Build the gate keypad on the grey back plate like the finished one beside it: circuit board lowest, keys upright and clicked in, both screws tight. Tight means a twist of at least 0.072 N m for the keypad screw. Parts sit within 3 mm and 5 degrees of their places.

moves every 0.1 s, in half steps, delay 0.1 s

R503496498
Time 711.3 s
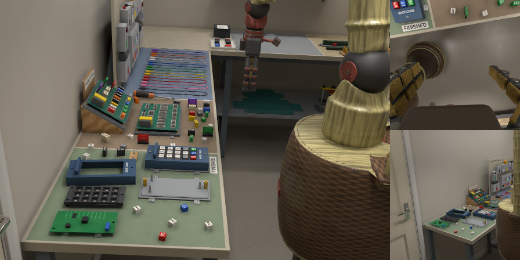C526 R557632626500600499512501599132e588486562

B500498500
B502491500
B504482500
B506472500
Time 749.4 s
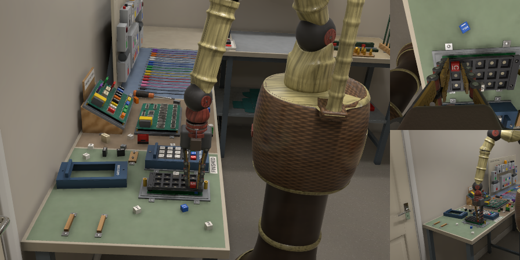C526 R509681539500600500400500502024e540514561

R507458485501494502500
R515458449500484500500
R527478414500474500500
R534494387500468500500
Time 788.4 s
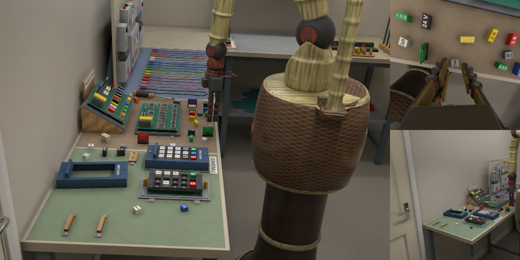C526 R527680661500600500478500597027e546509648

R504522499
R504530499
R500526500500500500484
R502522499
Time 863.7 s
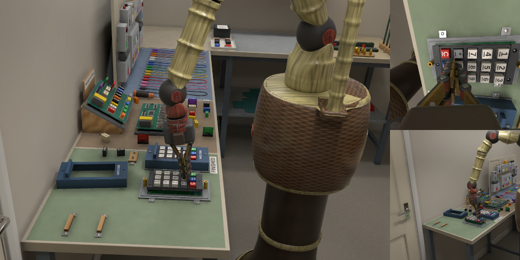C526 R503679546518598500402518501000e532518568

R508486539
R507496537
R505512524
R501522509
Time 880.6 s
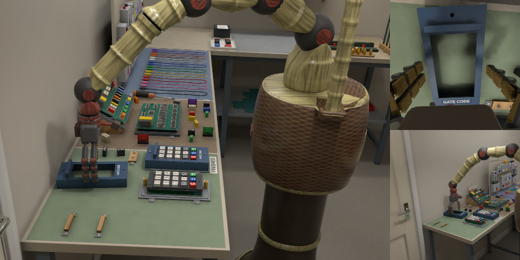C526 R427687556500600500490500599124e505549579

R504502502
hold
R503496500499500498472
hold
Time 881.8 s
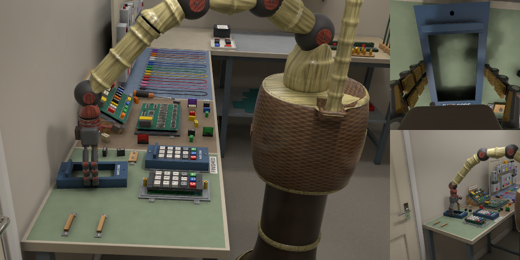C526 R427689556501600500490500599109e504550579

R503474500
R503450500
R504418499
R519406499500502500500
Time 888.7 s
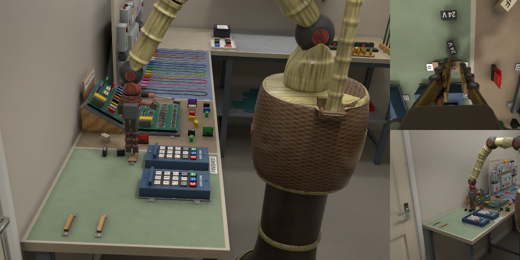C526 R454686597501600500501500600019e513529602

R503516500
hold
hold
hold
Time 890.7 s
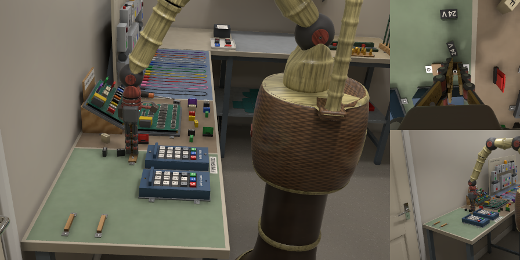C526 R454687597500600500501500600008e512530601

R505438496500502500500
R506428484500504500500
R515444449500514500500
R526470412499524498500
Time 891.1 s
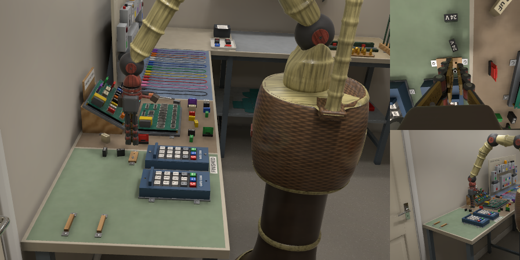C526 R454676596500600500502500600008e517522601

R535490388500530497500
R534494382500532500500
R535496384498532501500
R535496388497530500500
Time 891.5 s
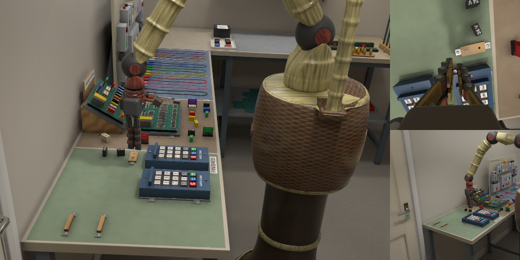C526 R460673576500600501521499598008e521518589

R532496398497528500500
R526494410497526500500
R523496426497522500500
R520496442497516500500
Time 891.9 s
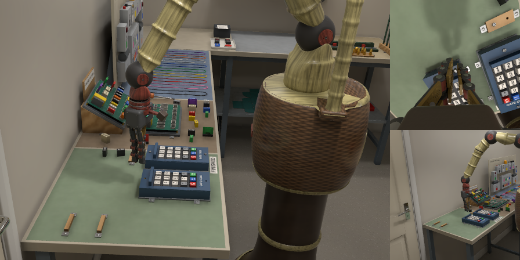C526 R466672555500600501540499592008e524518577

R515506462498510501500
R508510480498506501500
R505510494
Re483508490
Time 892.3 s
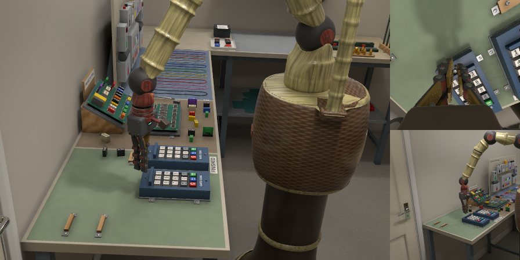C526 R469674546500600500548500588008e525520572

hold
hold
hold
hold
R504506502
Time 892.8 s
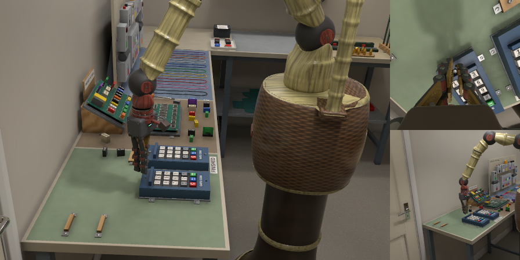C526 R469675546500600500548500588008e525519571

R505516504
R505520504
R502514503
R501510502500500500500
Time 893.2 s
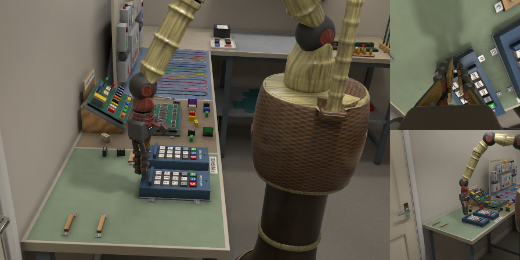C526 R469678546500600500548500588008e524522571

R502510503
R502510503
R502510503
hold
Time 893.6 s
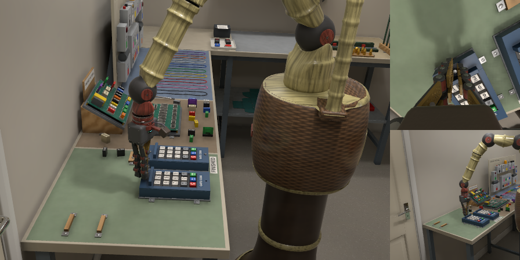C526 R469680546501600500548500588008e523524570

hold
R503500500500500500510
R503500500500500500508
hold
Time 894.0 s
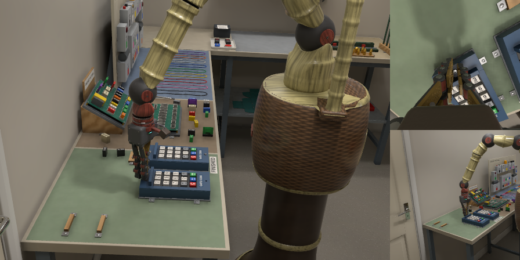C526 R469681546500600500548500588008e522524570

hold
hold
hold
hold
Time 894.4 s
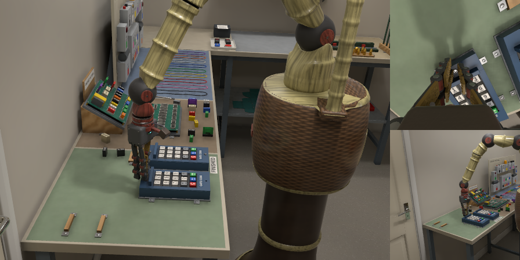C526 R469681546500600500548500588015e522524570

hold
R504480505
R501462512500498500503
R490456537500488500500
R479466570500478500500
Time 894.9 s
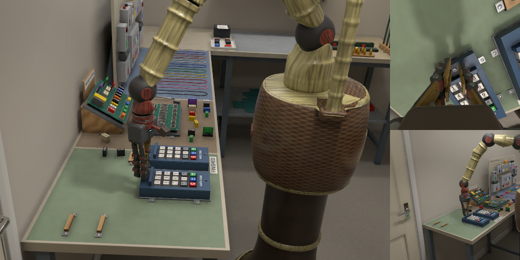C526 R469678547500600500547500588016e523522571

R470482598500470500500
R463492610500466500500
R463498613500464500500
R462496608501464502500
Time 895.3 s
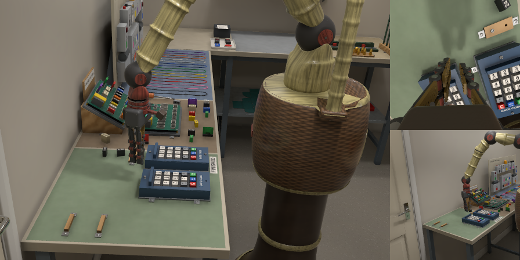C526 R463674563501600500530500595019e521519582

R470496598501466502500
R475500585503472500500
R481512563503480500500
R486526542503486500500
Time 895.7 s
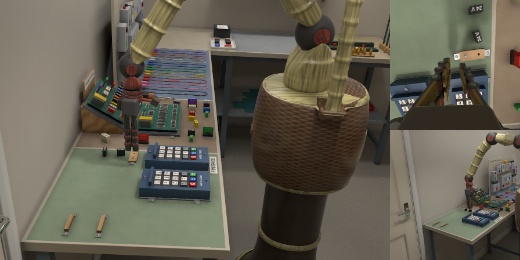C526 R456675583501600499508501600019e517520593

R496534522
R501528509
R504514502
hold
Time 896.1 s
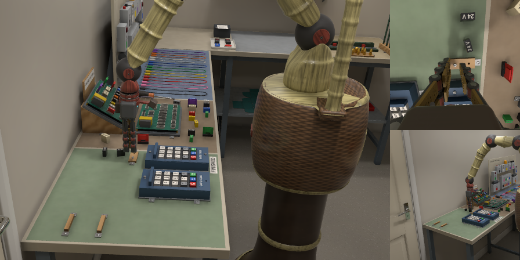C526 R454681588501600500501500600019e514525596

hold
hold
R501496502
R501504502498498501500
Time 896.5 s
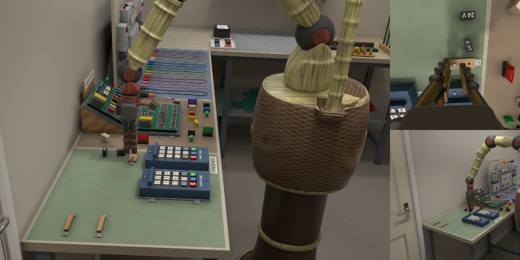C526 R454681588500600500502500600019e514526596

R500516500
R501526502
R501526502
R501522502
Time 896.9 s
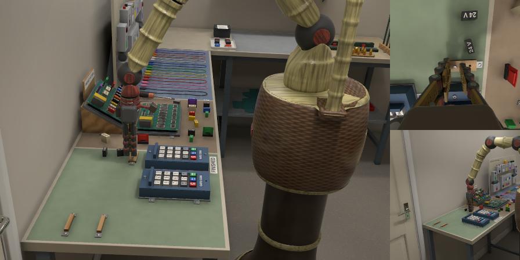C526 R454684588500600500501500600019e513528596

R503518500
R503512500
hold
hold
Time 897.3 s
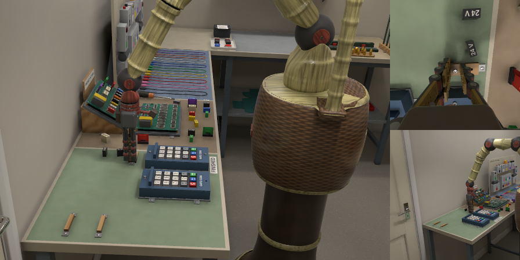C526 R453689588500600500501500600019e511531596

hold
R504500502500500500491
R504500502500500500491
R504500502500500500491
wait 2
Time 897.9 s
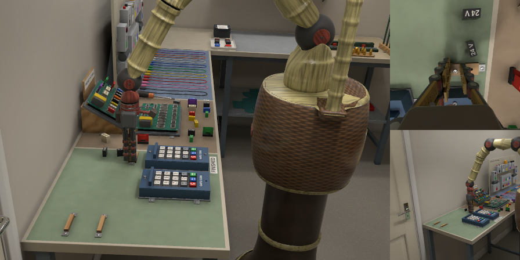C526 R453689588500600500501500600019e511532596

hold
hold
R504500505500500500492
R502500503500500500490
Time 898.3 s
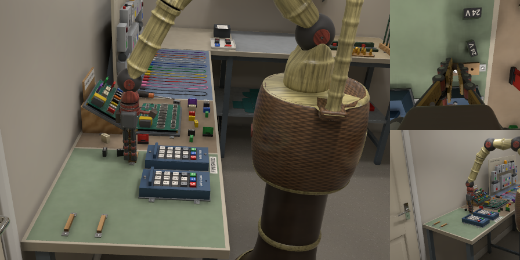C526 R453689588500600500501500600009e511532596

hold
hold
hold
hold
hold
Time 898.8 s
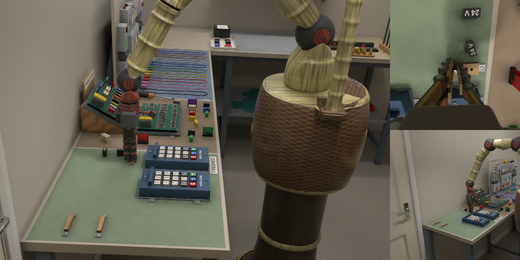C526 R453689588501600500501500600008e511532596

R504488502
R504476502
R501462502
R503454500
R504438499
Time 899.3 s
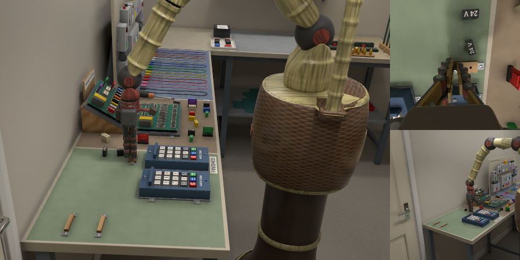C526 R454686588500600500501500600008e512529596

R514430492
R543442471
R577468450500500500500
R598490434
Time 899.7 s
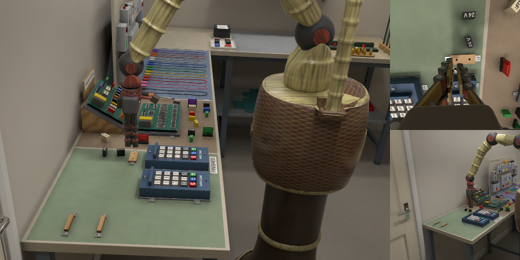C526 R457674586500600500501500600008e518519595

R603494431
R603496431
R604496432
R604496432
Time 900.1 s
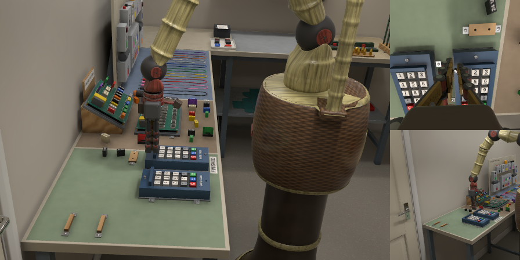C526 R476673573499600501501499600008e527512586

R605496430
R603496431
R600496433
R590496440
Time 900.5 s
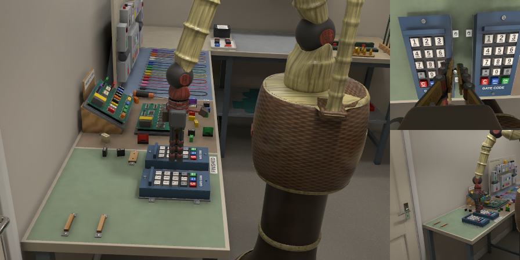C526 R497673559499600501501499600008e537508576

R580498447
R566498458
R553498467
R535506477497500500500
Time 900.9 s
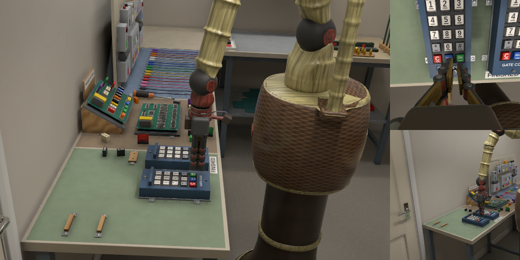C526 R513672548499600501501499600008e545505568

R521512488
R509510496
hold
hold
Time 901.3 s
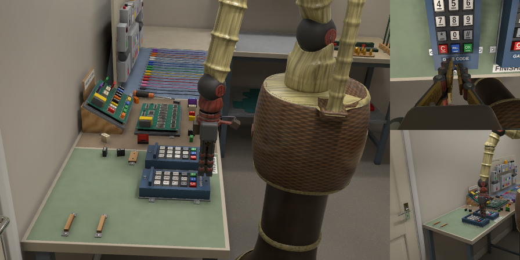C526 R518675545500600500501500600008e547507565

R502496503
hold
R502502503
R501512504
R502518506
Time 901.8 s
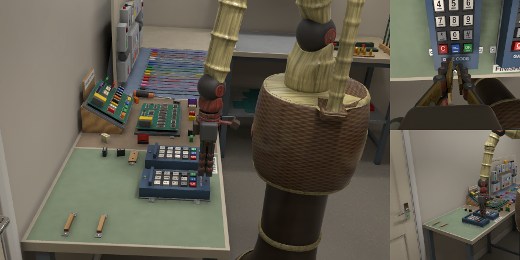C526 R518675545500600500501500600008e547507565

R501518504
R502514503500500500500
R502510503
R502510503
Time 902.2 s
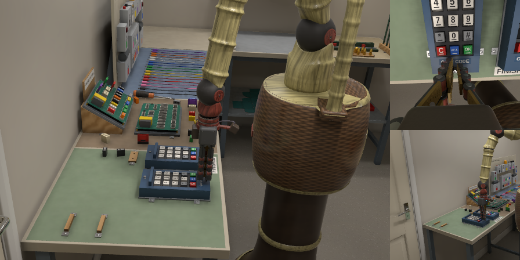C526 R518679546500600500501500600008e544510564

R501510502
R501508502
R501502502
hold
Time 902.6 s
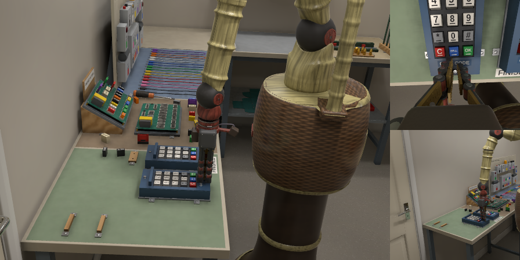C526 R518681546500600500501500600008e543512564

hold
R501500502500500500510
R501500502500500500508
hold
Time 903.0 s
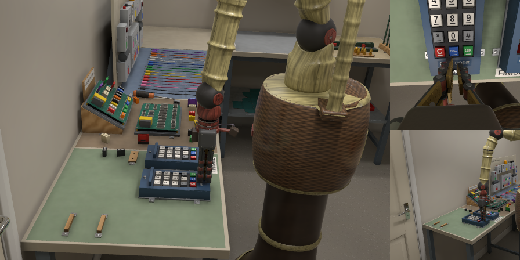C526 R518681546500600500501500600008e543512564

hold
hold
hold
hold
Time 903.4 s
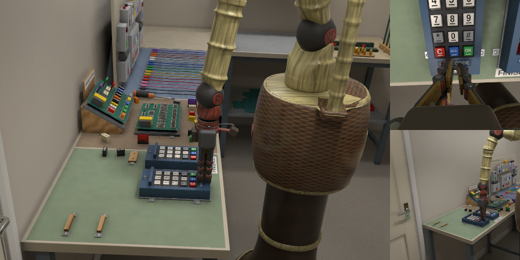C526 R518681546500600500501500600012e543512564

hold
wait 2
R502478503
R500458510500500500530
R489450543
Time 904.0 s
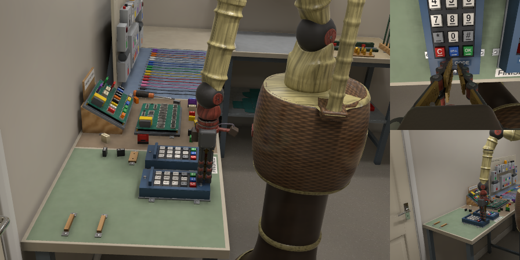C526 R518680546501600500501500600016e543511564

R477464581
R466480613500502500500
R457492625
R457498632500504500500
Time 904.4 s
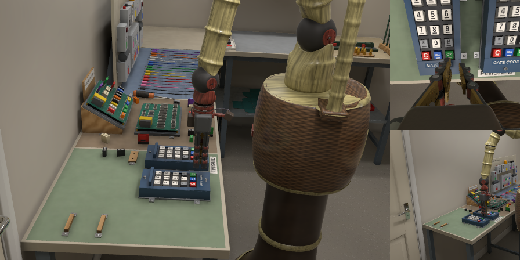C526 R513673559500600499501501600019e543505575

R456498630
R459498631503502500500
R460498630
R459498631504502502500
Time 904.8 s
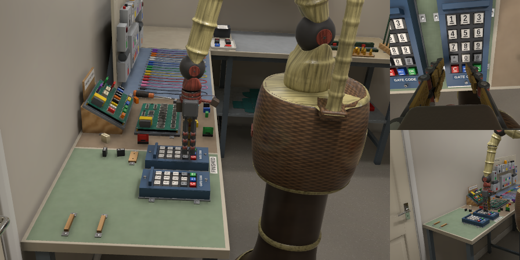C526 R504673584501600498503502600046e537505593

R457498632
R457498632503502500500
R457496632503502500500
R456496630503502500500
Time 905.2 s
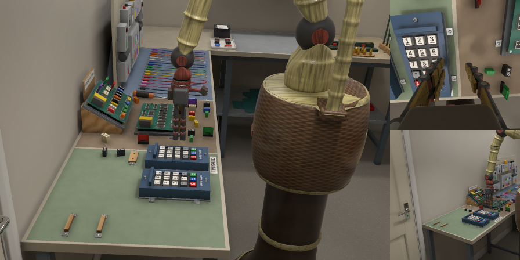C526 R495673609501600499504501600046e533507609

R457498629503502500500
R457498629503502500500
R457498632503504500500
R457498632
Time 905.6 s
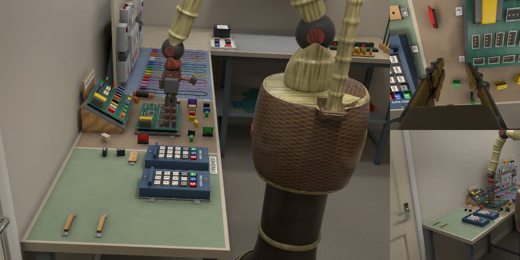C526 R486673634501600499506501600046e530510625

R457498632
R457498629503502500500
R456496630
R457496629503502500500
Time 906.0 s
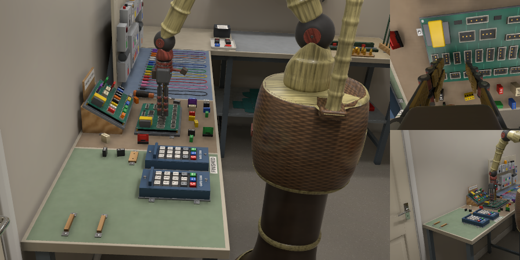C526 R477673660501600499507501600046e528515639

R457496629
R458498626503502500500
R458498626
R458498626501504502500
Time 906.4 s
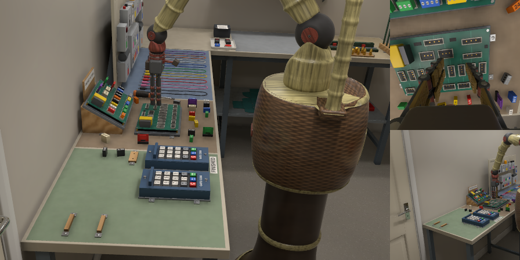C526 R467673686501600499508501600046e526524653

R457496625
R458496624
R459496621504502502500
R463496613
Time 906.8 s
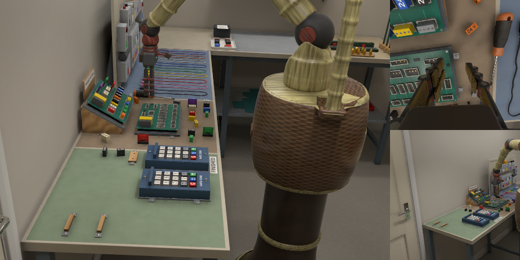C526 R458674711501600498510502599046e524536665

R466496601
R472496581503502500500
R478496565
R484496546
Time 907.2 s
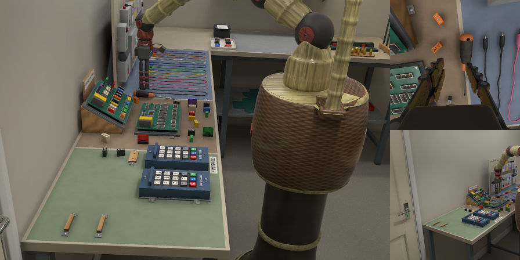C526 R451674732501600499511501599046e522552675

R489496533
R497496517
R501496504
hold
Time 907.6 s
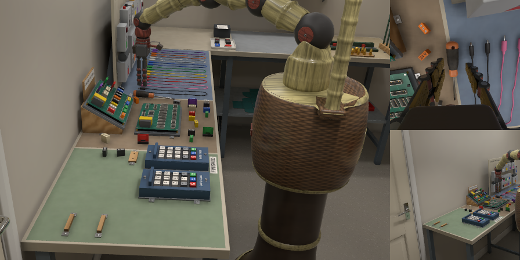C526 R448674740501600499512501599046e521561678

hold
hold
hold
hold
R504494495
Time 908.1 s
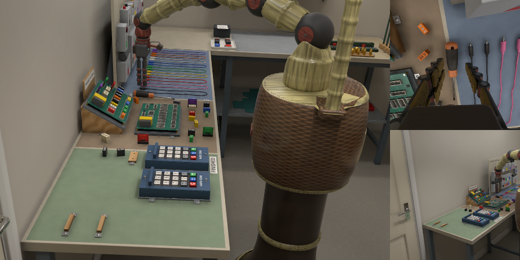C526 R448674740501600500512500599046e521561678

hold
hold
hold
R500518493500502500500
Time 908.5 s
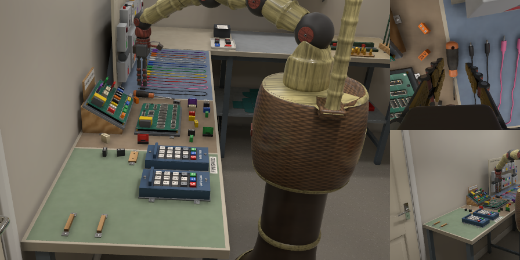C526 R448674740500600500512500599046e521560678

R496540488500504500500
R498560487500504500500
R499554491
R503546493501502502500
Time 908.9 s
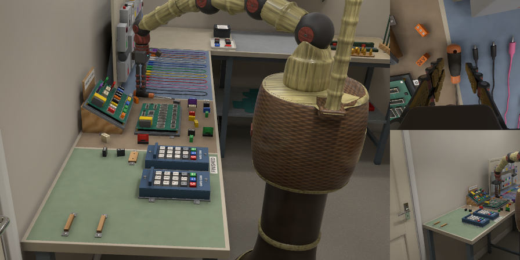C526 R447682739501600500514500599046e520566678

R504532495
R503514498
hold
hold
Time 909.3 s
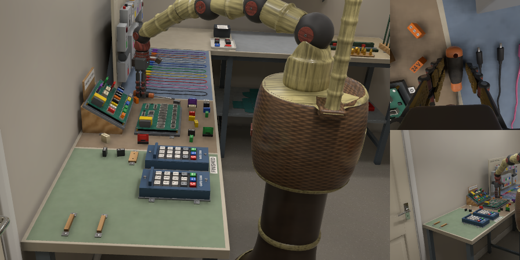C526 R447689738500600500515500599046e520572678

R502494496500500500481
R502496496
hold
hold
hold
